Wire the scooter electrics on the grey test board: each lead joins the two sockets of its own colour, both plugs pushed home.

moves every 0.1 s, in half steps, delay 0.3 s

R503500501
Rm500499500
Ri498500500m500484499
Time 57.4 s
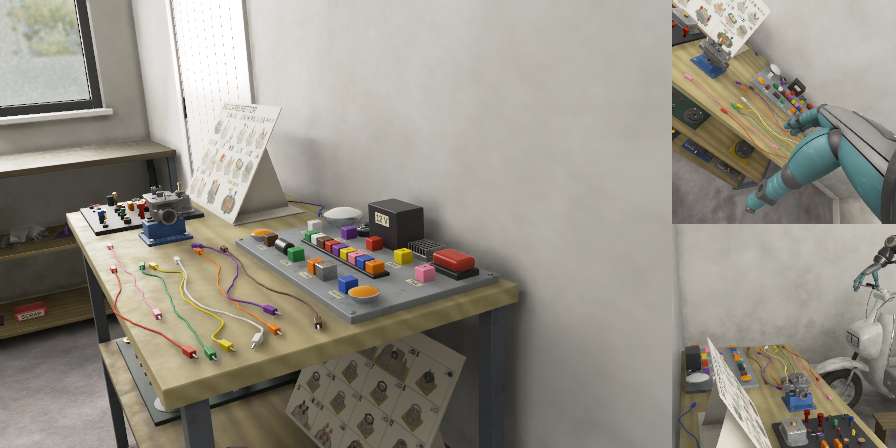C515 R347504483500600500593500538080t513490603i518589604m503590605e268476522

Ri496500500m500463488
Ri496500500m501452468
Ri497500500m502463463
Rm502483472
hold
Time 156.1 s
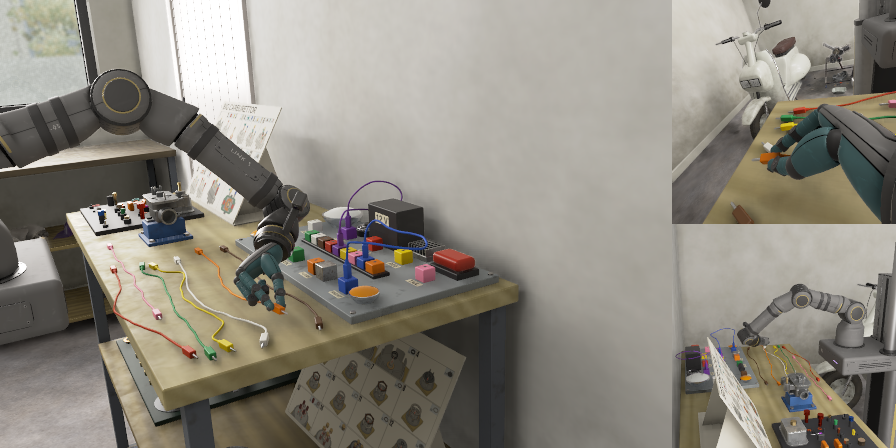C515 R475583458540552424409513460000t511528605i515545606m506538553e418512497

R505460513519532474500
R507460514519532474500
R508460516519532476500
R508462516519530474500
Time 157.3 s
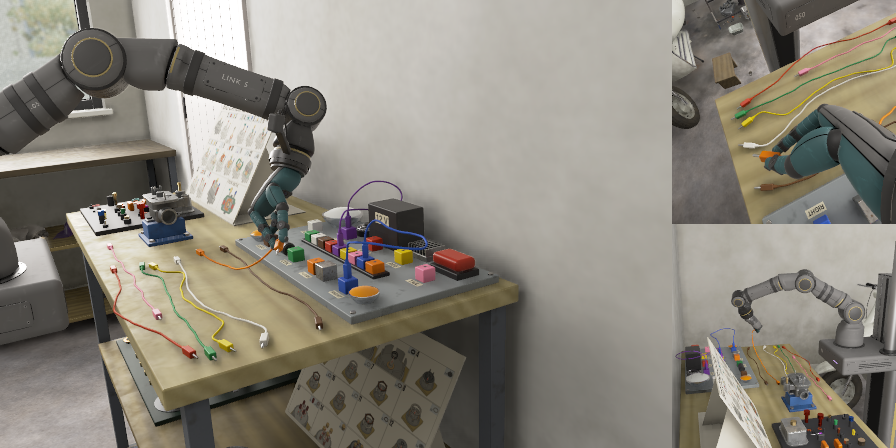C515 R478563469523565427425560530001t513528605i514546606m506537555e414497487

R511476532519532474500
R509478533521532474500
R509480533521530474500
R510482535521530474500
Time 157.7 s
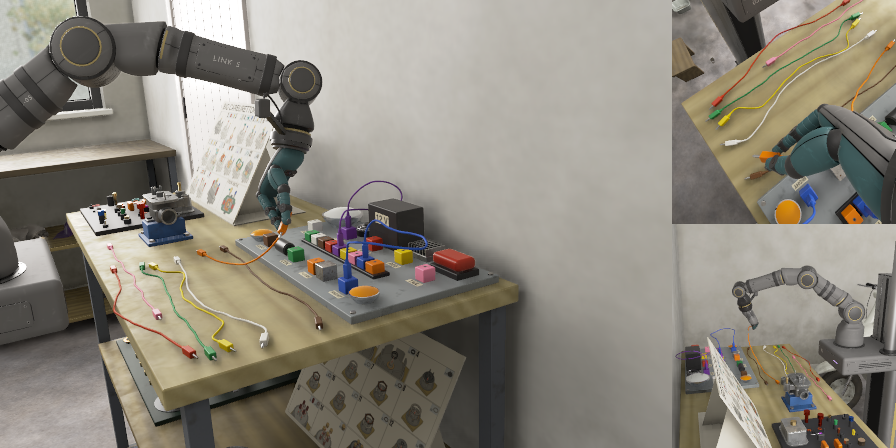C515 R480558475519570431444565551001t513528605i514546606m506537555e412493485

R511486537519530474500
R512488536519532476500
R511492537519530476500
R511494537521530474500
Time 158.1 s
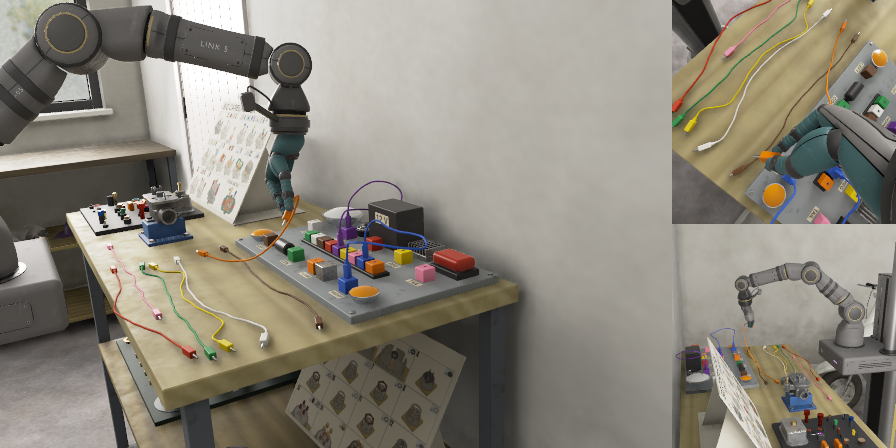C515 R481555481518575437467565569001t513528605i514546606m506537555e408488484

R511498538521530474500
R511500538521532474500
R512504536519532474500
R511508537519530474500
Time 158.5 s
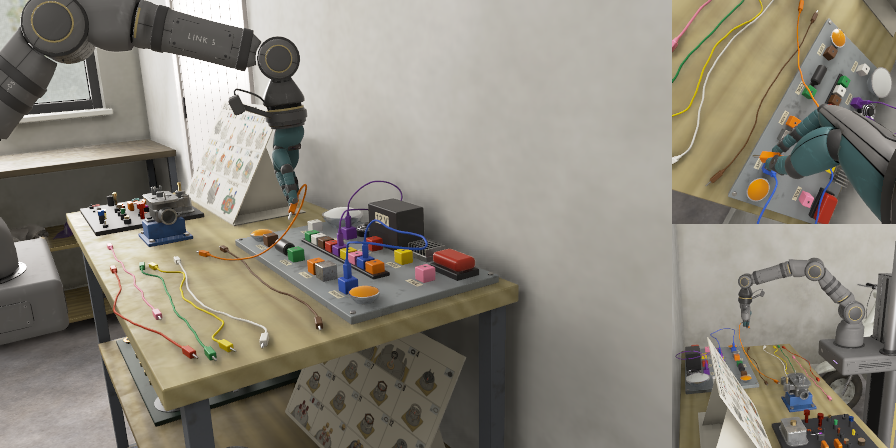C515 R483554489519580443493559581001t513528605i514546606m506537555e404484483

R510512535519530474500
R510516535519530474500
R509520531519532474500
R509522531521530474500
